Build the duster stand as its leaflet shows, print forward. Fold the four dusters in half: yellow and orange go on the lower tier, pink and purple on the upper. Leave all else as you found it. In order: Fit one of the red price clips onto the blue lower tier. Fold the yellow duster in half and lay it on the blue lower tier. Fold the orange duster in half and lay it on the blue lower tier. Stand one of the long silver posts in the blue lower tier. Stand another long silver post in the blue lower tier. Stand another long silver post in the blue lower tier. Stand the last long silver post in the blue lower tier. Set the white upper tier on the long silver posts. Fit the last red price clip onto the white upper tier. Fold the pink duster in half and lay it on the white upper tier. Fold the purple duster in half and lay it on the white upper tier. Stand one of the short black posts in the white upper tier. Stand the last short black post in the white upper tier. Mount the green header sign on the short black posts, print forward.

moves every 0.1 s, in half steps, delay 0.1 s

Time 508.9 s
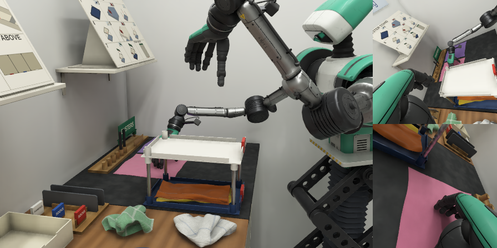C514 R481633619500600501439501421088t515495624i521598625m504598625r488599622l473597606e575582647 L514523477493598520532521408096t515513623i521394624m504394626r487393622l472396602e577542448

Rm500502501e498528454
R499504502e496524451
Re494520451
Re495516457
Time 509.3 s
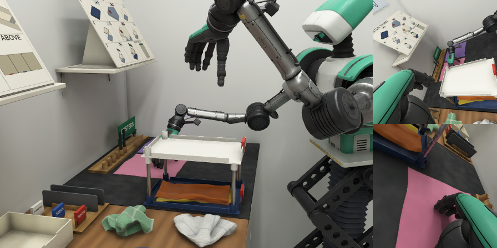C514 R481633619500600501439501421089t515495624i521598625m505598626r488599622l473597606e575588638 L514522477493598520532521408096t515513623i521394624m504394626r487393622l472396602e577542448

Rm499502500
hold
Rm498503500
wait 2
R504506499
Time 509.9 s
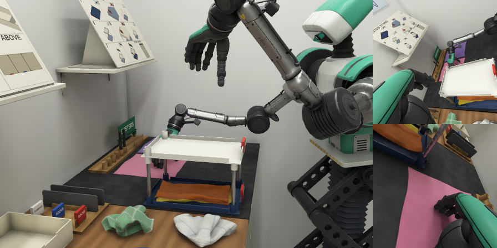C514 R481633619500600501439501421089t515495624i521598625m504599626r488599622l473597606e575590633 L515522477493598520532521408096t515513623i521394624m504394626r487393622l472396602e577542448

R510506501
R516506500m499502500
R525506500
R533504499m502499500
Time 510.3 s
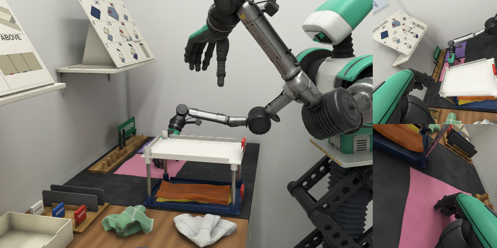C514 R482633619500600501439501421090t515495624i521598625m501602625r488599622l473597606e577592634 L514523477493598520532521408096t515513623i521394624m504394626r487393622l472396602e577542448

R540504498m503497500
R544504497m504495500
R548504498m503494501
R551504495m503494501
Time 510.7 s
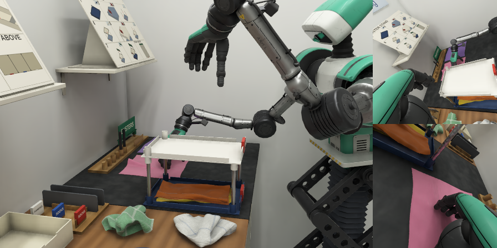C514 R489633619500600501439501421091t515495624i521599625m502603624r488599622l472597606e583596635 L514523477493598520532521408096t515513623i521394624m504394626r487393622l472396602e577542448

R552504493m502494501
R552504491m502494501
R553506489m502494501
R553506489m502494501e544518497
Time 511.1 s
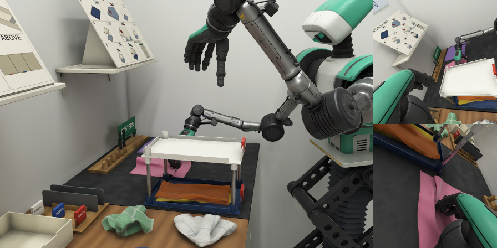C514 R499633617500600501438501421090t515495624i521599625m504601625r488599622l472597606e592600637 L514523477493598520532521408096t515513623i521394624m504394626r487393622l472396602e577542448

R553506489
R553506489m502494501
R553506489
R552506491
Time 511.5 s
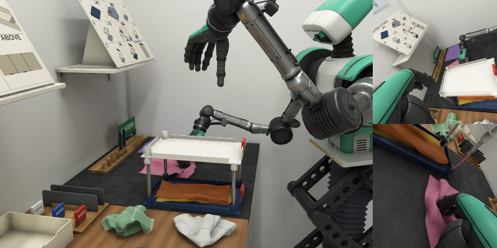C514 R509633615499600501438501421089t515495624i521599625m504599625r488599622l472597606e602604637 L514523477493598520532521408096t515513623i521394624m504394626r487393622l472396602e577542448

R552506491
R554506490m503494501
R555506488
R553508489
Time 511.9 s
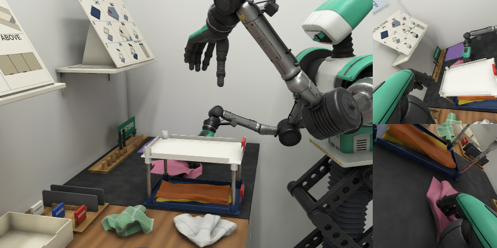C514 R519633614499600501438501421089t515495624i521599625m504599625r488599622l472597606e611606638 L514523477493598520532521408096t515513623i521394624m504394626r487393622l472396602e577542448

R553508489
R555508488501498496500e545506493
R555508488m502495500
R555508488
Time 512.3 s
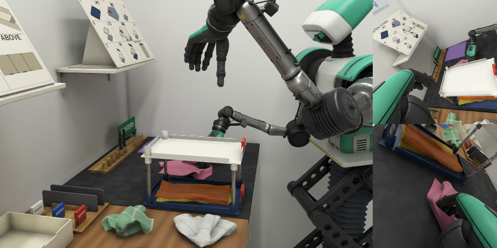C514 R528633611499600501438500421089t515495624i521599625m504598625r488599622l472597606e621607637 L514523477493598520532521408096t515513623i521394624m504394626r487393622l472396602e577542448

R553506489
R548506490m503496501
R544506491
R537506491
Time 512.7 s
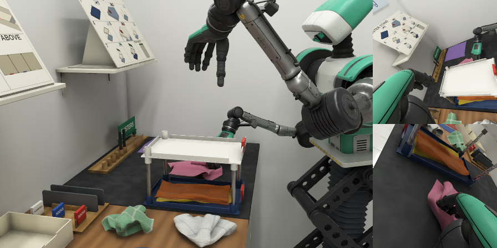C514 R538633609499600501438500421089t515495624i521599625m504598625r488599622l472597606e630607637 L514523477493598520532521408096t515513623i521394624m504394626r487393622l472396602e577542448

R531506494501498496500m502496501
R524508496
R519508497
hold
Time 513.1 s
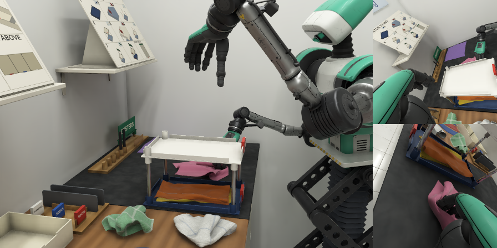C514 R544633608499600501438500421089t515495624i521599625m504599625r488599622l472598606e636606636 L514523477493598520532521408096t515513623i521394624m504394626r487393622l472396602e577542448

R509506498m503495501
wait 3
Rt500501500m503494501
R504500499
R504490501i500498500m502497501r500498500l499500500
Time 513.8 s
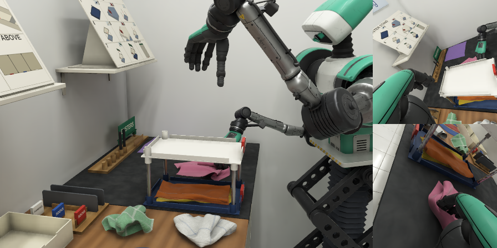C514 R545633608499600501438500421089t515495624i521599625m504599625r488599622l472598606e637606636 L514523477493598520532521408096t515513623i521394624m504394626r487393622l472396602e577542448

R499476502t500505501i500496501m500498500r500493500l500496502e485502502
R497462505t500502500i500498500m498500499r500498500l500499500e479502503
R495454505t500505501i500497501r500495500l500497501
R496454507t500499500i500499500m499498500r500499500l500501500
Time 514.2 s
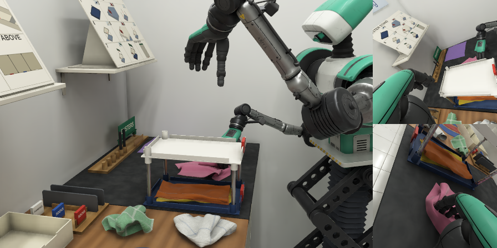C514 R545628608500600501439501421082t515498625i521596626m505596625r488595622l472594607e635606637 L514522477493598520532521408096t515513623i521394624m504394626r487393622l472396602e577542448

R493452511t500501500i500499500m500499500r500497500l500501500
R494454515t500512500i500494500m500496500r500497500l500501500
R493456517t500499499i500499500m500498500r500498500
R493458519t500501499i500496500m500495500r500495500l500496501
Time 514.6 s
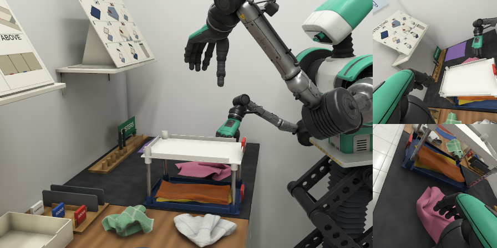C514 R543619610500600501439501421077t515502625i521593626m504594625r488592622l473593608e629606639 L514523477493598520532521408096t515513623i521394624m504394626r487393622l472396602e577542448

R494460521t500500499i500497499m500495500
R495462526i500494500m500495500r500495500l500496500
R495466528498500499500t500505500m500495500r500496500l499499499e483488524
R494468530t500505500i500494500m500495500r500495500l499501499e488482536
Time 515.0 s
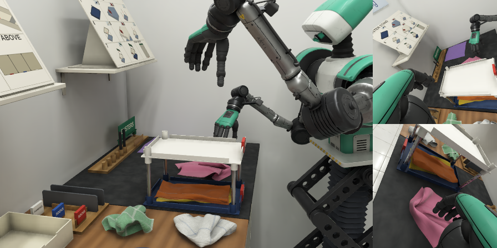C514 R542610615500600501439501421068t515505624i521588625m504588625r488587622l473585610e624605642 L514523477493598520532521408096t515513623i521394624m504394626r487393622l472396602e577542448

R496472532t500505500m500495500r500495500e490480537
R497476534t500505500i500496500m500495500r500495500l499500498e495480536
R495482534t500505500i500495500m500495500r500496500l499497498e497486528
R496488530499500502500t500505500i500495500m500495500r500496500l499507498e499490518
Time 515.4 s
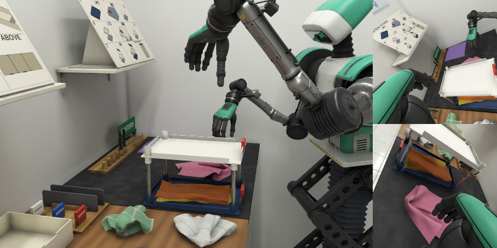C514 R541604621500600500439501421057t515510624i521582625m504582625r488581622l473583611e622601649 L514523477493598520532521408096t515513623i521394624m504394626r487393622l472396602e577542448

R497494526t500504500i500495500m500496500e503492513
R498496522t500504500m500496500r500497500e506488516
R500498516m500499500l501499500
R501498513t501516498i500492499m500496499l501498500
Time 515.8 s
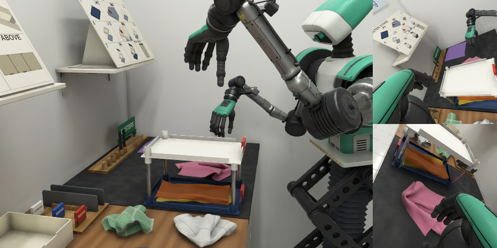C514 R540603627499600500439500421046t515516624i521576625m504576625r488577622l472590609e622599653 L514522477493598520532521408096t515513623i521394624m504394626r487393622l472396602e577542448

Rt500502500i500498500m500499500l500495500
Rt501512498i500494499m500496499l500491500
R500500500t499494501i500504501m500501501l499493500
Rl500494500
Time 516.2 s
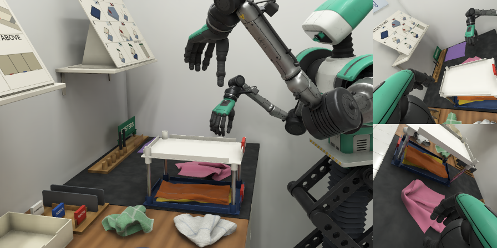C514 R540602628500600500439500421034t516524624i521571625m504574625r488576622l473584609e622598654 L514523477493598520532521408096t515513623i521394624m504394626r487393622l472396602e577542448

hold
Ri500501500m500501500 Le511490489
Le525478476
Le530472473
